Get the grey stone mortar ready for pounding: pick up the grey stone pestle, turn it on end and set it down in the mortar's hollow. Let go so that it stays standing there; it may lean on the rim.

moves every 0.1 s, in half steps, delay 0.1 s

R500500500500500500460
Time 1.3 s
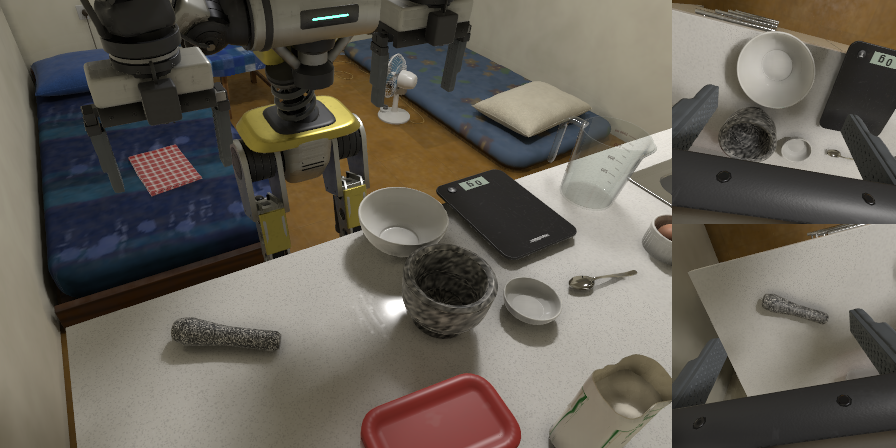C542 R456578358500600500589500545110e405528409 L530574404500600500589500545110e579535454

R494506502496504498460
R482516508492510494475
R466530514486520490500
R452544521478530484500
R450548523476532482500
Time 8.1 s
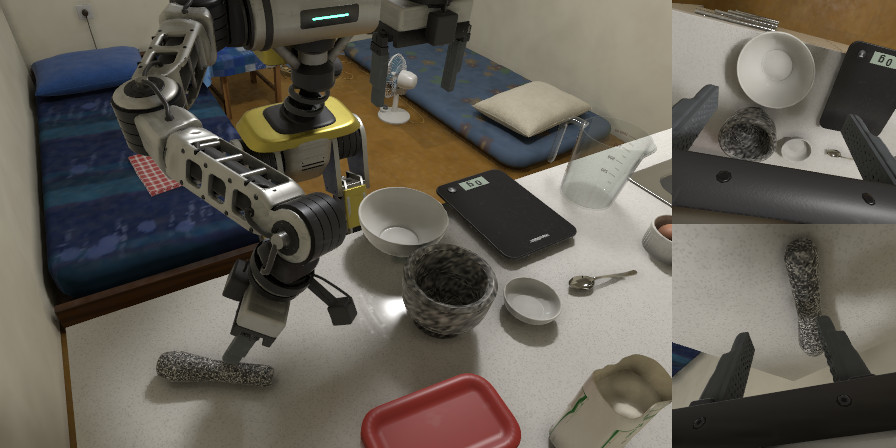C542 R472626335458591504492500400057e444574384 L530574404500600500589500545110e579534454

R486546482
R488544492
R490534498
R494522500
R496514500
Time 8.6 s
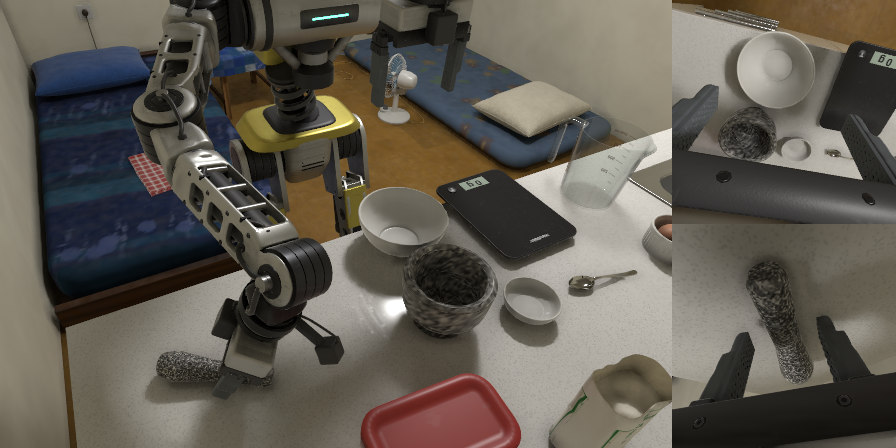C542 R468636330458591503492500400057e448579385 L530574404500600500589500545110e579534454

R498508500
hold
hold
R500500500500500500460
R500500500500500500460
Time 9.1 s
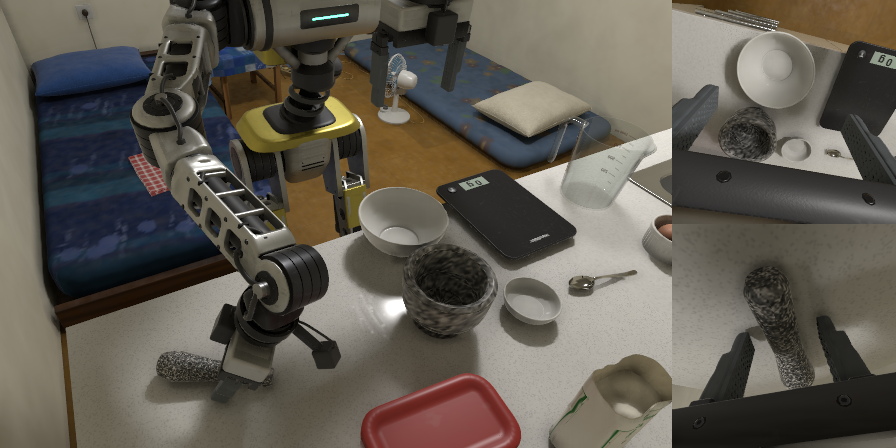C542 R468638330458591503492499400057e447580385 L530574404500600500589500545110e579534454

R500500500500500500460
R500500500500500500490
R500500500500500500490
R500500500500500500490
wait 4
R512488504500500498500
R526472508500500496500
R544450511500498490500e504470496
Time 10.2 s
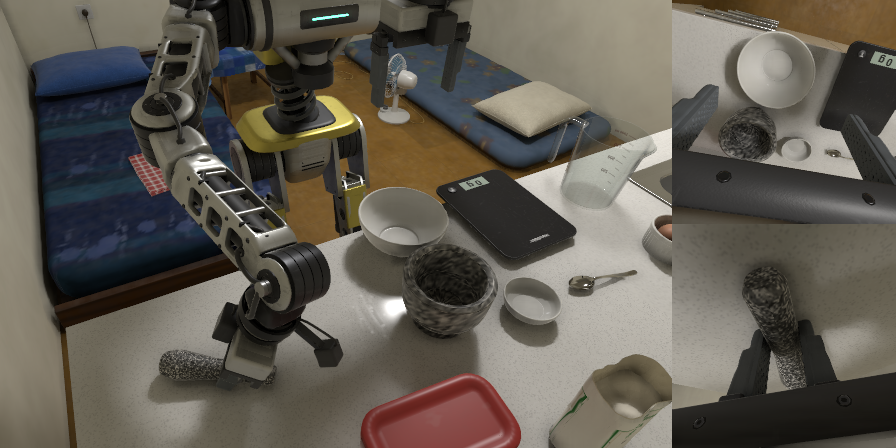C542 R469637330459591503492500400026e447580385 L530575404500600500589500545110e579534454

R560434517500498482500
R570422521500498474500
R574420523502496468500
R576422523502496466500
R578424525502496464500
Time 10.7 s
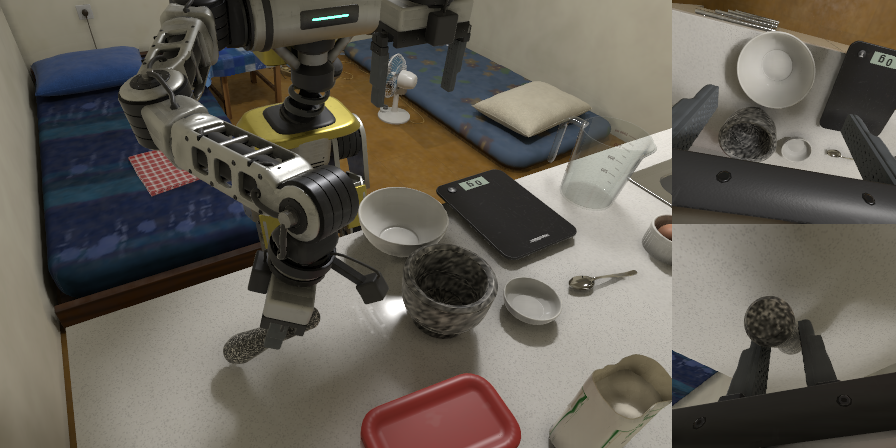C542 R486619335479598502495501400026e446572384 L530574404500600500589500545110e579535454

R582428527500496464500
R584434527500496464500e502478502
R586440527500494462500
R586444527502496462500
R586452529502496462500
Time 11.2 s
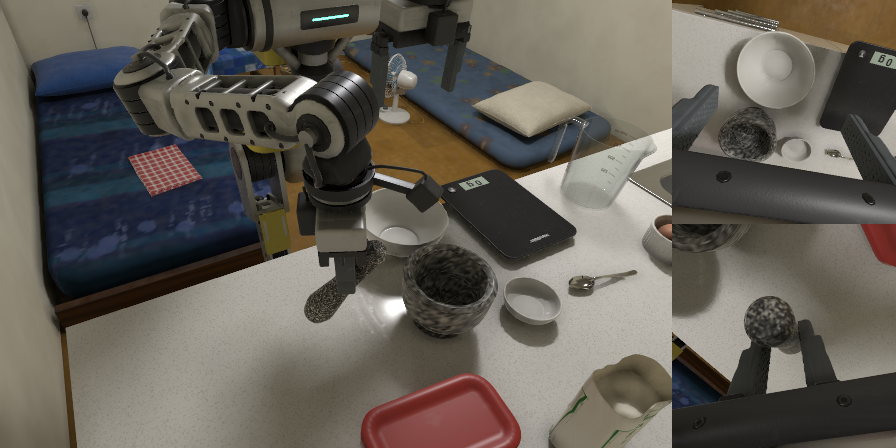C542 R508602342513599502500502400026e447567384 L530574404500600500589500545110e579535454

R586460529500496464500
R584468529500496464500
R584474529502496462500
R584480529502494462500
R584486529500494464500
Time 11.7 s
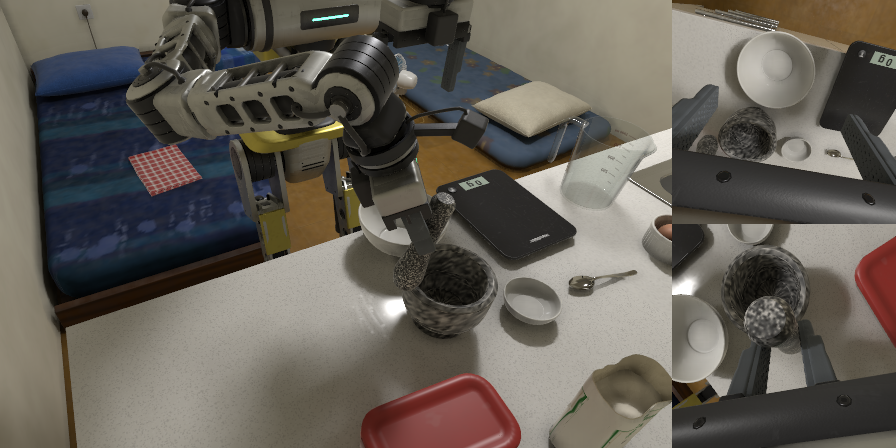C542 R531593350545589504504503400026e450569385 L530574404500600500589500545110e579535454

R580492527500496464500e508526502
R574500525500496464500
R560506521500496470500
R548508517500498476500
R532508512500498482500
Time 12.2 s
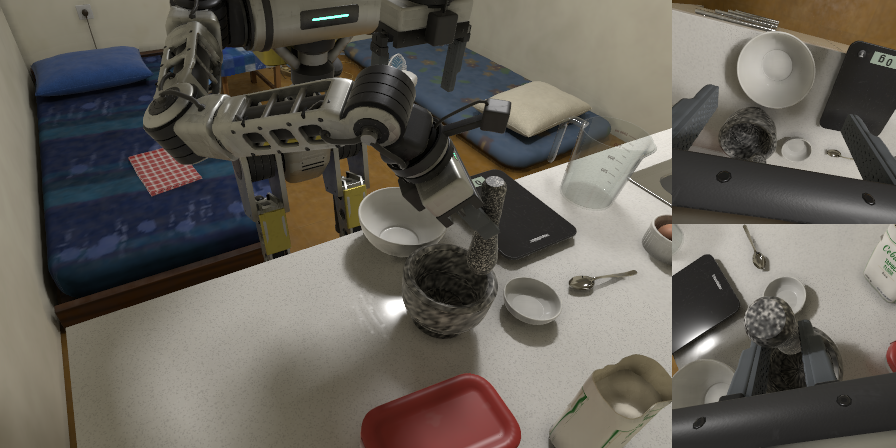C542 R550592356569572506509501400026e453578385 L530574404500600500589500545110e579535454

R520506508500498488500
R510502504
hold
hold
hold
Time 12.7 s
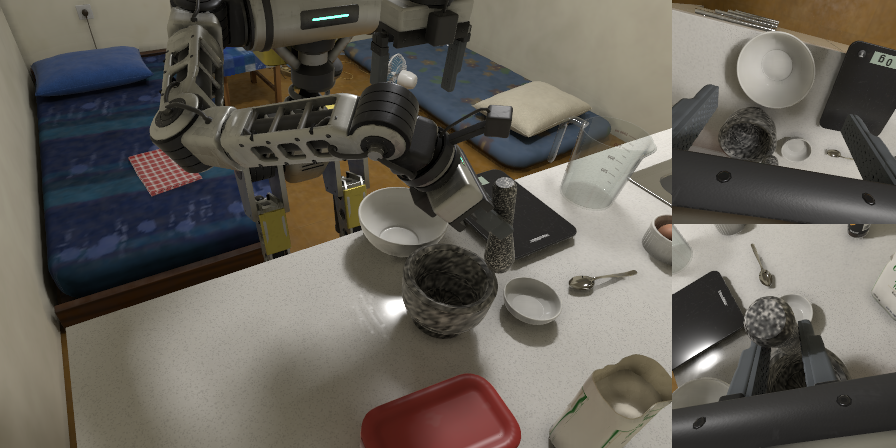C542 R555594358574567507510500400026e454581386 L530574404500600500589500545110e579535454

R486498498502500496500
R470498498
R448500497500500494500
R436504495500500490500
R430516493502500490500
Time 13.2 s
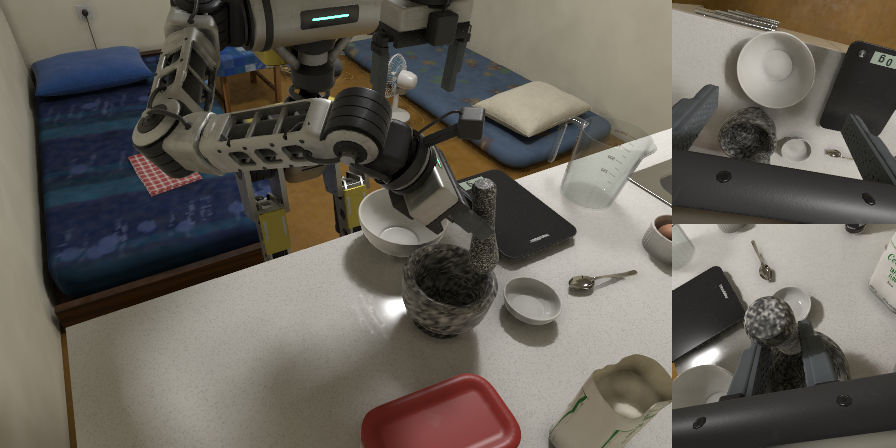C542 R547594357577564507509500400026e448584386 L530574404500600500589500545110e579535454

R432530495502500490500
R452544497502500492500
R472556498e464530514
R488556500500498498500e480522510
R494550500
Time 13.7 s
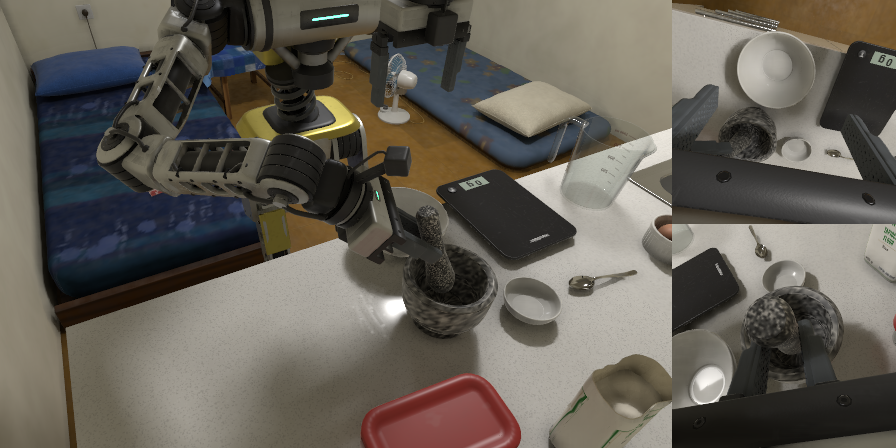C542 R534605356581559508509501400026e432593389 L530574404500600500589500545110e579535454

R498540500
R500532500
R500520500
R500512500
R500504500
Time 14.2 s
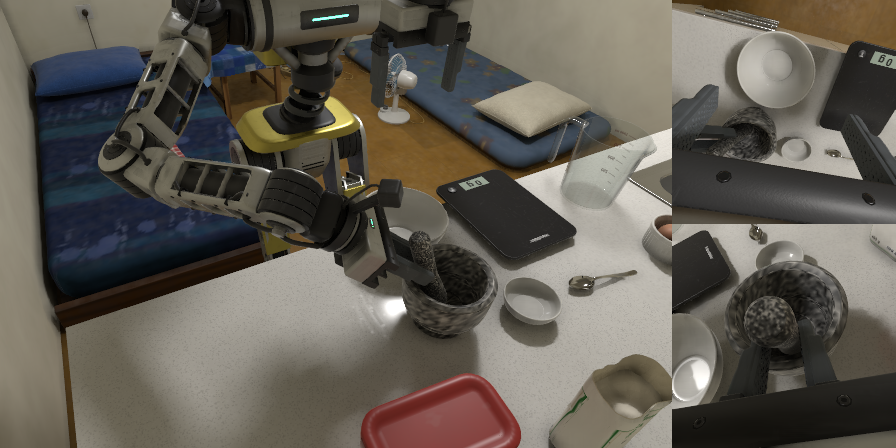C542 R534614356581558508510500400026e431597391 L530574404500600500589500545110e579535454

hold
hold
R500500500500500500500
hold
hold
hold
R500498500
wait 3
R500500500500500500520
hold
hold
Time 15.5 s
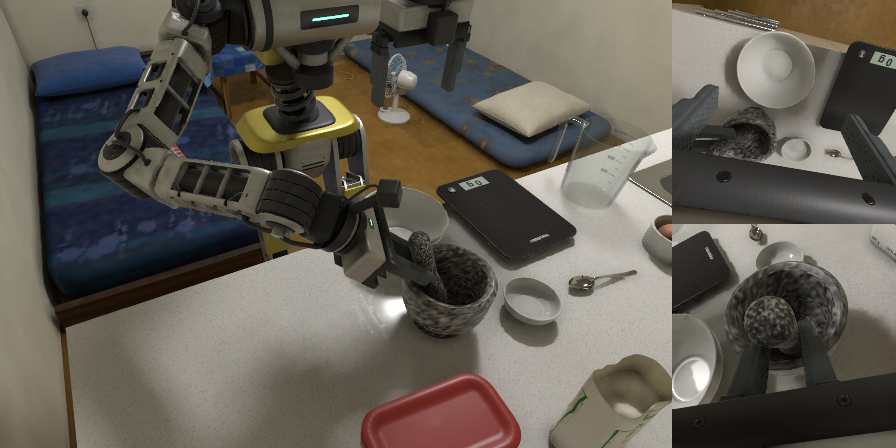C542 R534614356581558508510500400033e431597391 L530574404500600500589500545110e579535454

hold
R496500500
R488494500
R474482498
R458464497
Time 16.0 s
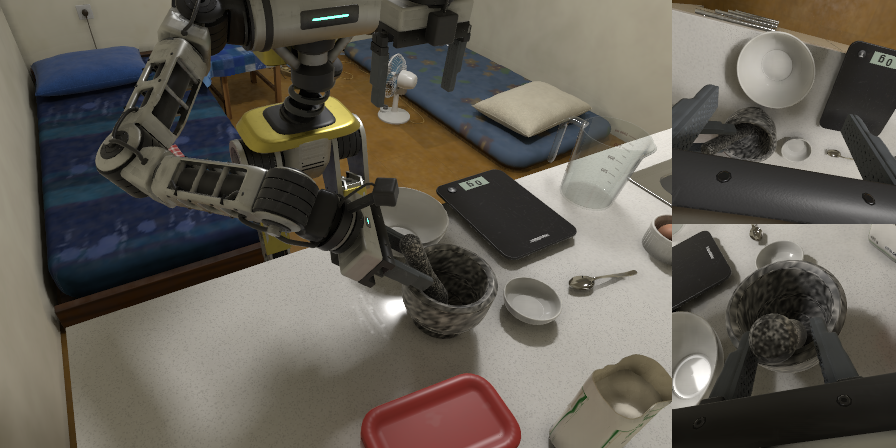C542 R532613356581558508510500400046e430597391 L530574404500600500589500545110e579535454

R448448495
R444432495
R444426495500500502500
R452430495
R464440496500500500500
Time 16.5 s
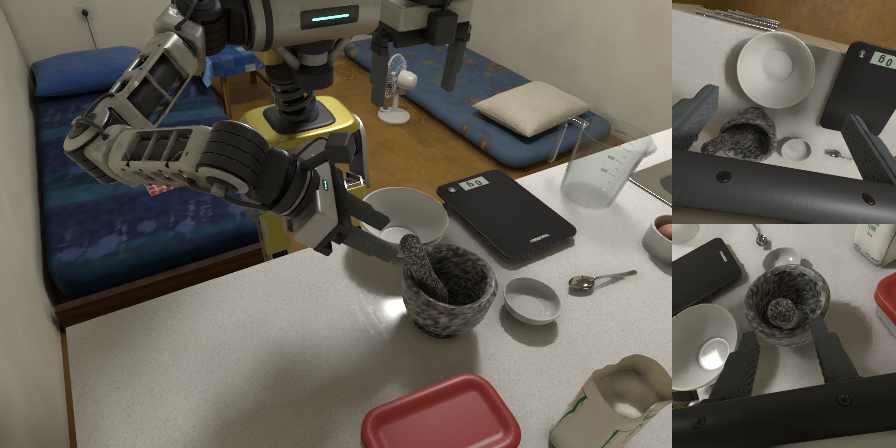C542 R518597355581559508509500400046e421591391 L530574404500600500589500545110e579535454

R478456498
R488474498
R494486498
hold
R500500500
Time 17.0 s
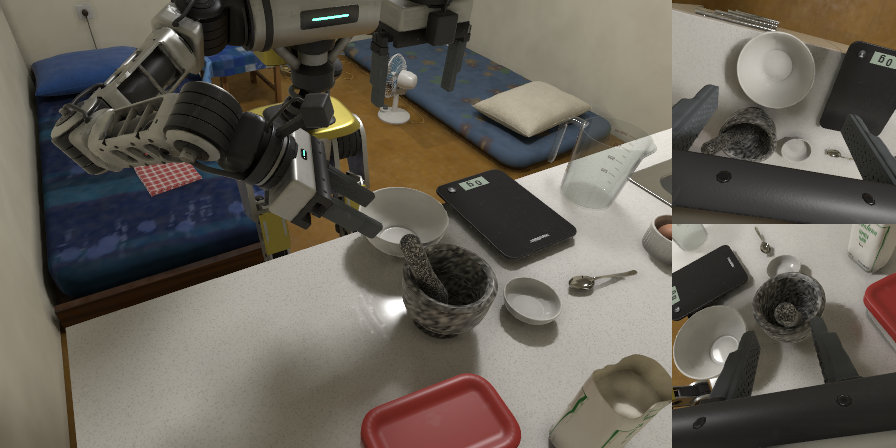C542 R514588354581559508509500400046e418587391 L530574404500600500589500545110e579535454

hold
hold
hold
hold
hold
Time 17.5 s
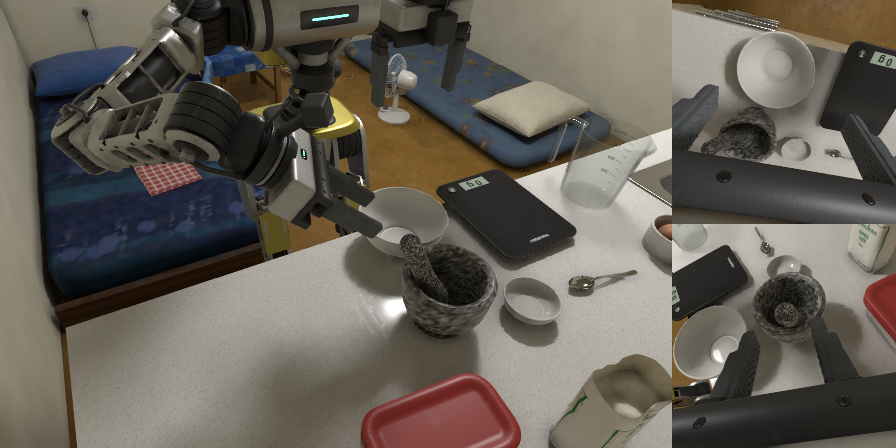C542 R514588354581559508509500400046e418587391 L530574404500600500589500545110e579535454

hold
hold
hold
hold
hold
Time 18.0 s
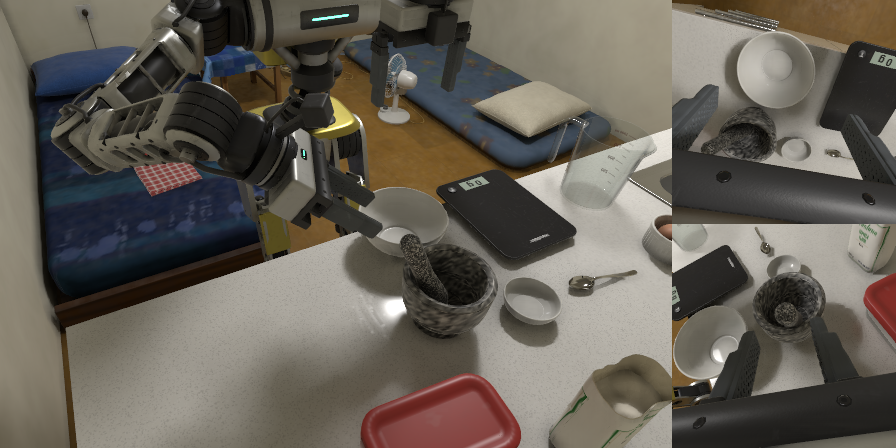C542 R514588354581559508509500400046e418587391 L530574404500600500589500545110e579535454

done
